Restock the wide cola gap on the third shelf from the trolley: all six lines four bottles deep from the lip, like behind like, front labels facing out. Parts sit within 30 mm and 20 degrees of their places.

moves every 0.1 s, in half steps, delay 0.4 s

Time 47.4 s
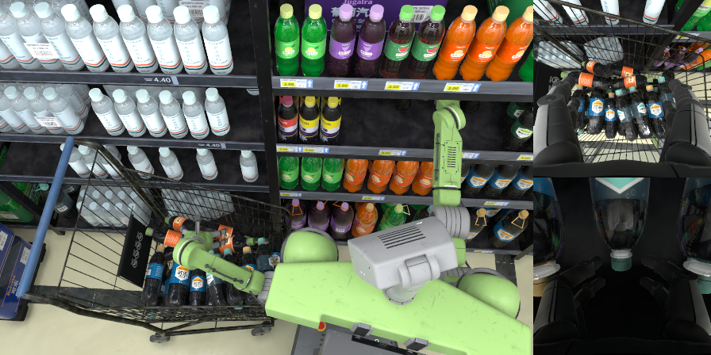C562 R625789506509500600400500509054t518465647i518535647m482535647r482465647e613810371 L426869388498584555600506494126t518574647i518426647m482426647r482574647e488861337

R422496480
R421498501
R438498507
R457500507
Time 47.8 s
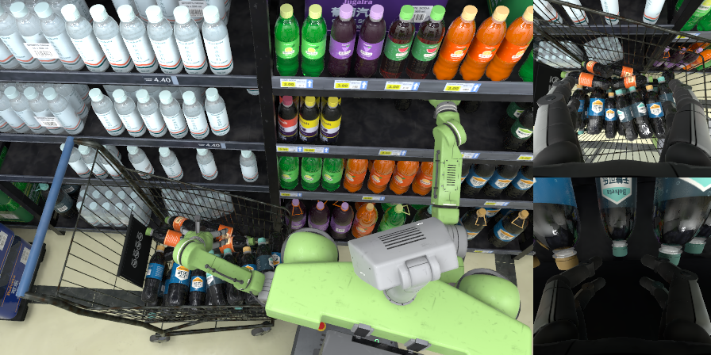C562 R621789493508500600400499508054t518465647i518535647m482535647r482465647e611818360 L426869388498583555600506494126t518574647i518426647m482426647r482574647e488861337

R479498500
R493496496
R499498496
hold
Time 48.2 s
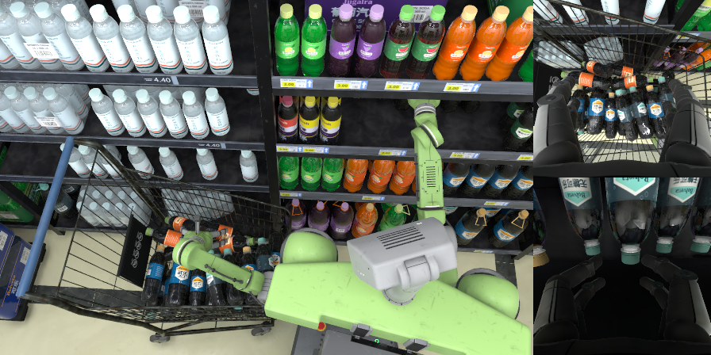C562 R605789493509501600400500509054t518465647i518535647m482535647r482465647e604819359 L426869388498584555600506494126t518574647i518426647m482426647r482574647e488861337

hold
hold
hold
hold
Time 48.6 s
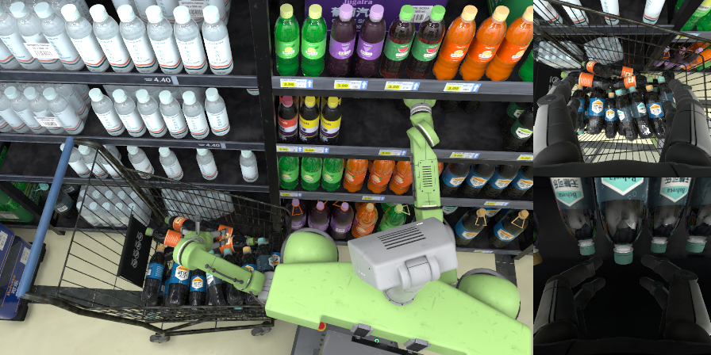C562 R603788493509500600400499509054t518465647i518535647m482535647r482465647e603819360 L426869388498583555600506494126t518574647i518426647m482426647r482574647e488861337

hold
R502496515501502498500t500503500i500497500m500497500r500503500
R501494534t500509500i500491500m500492500r500508500
R500494535t500513500i500488500m500488500r500512500
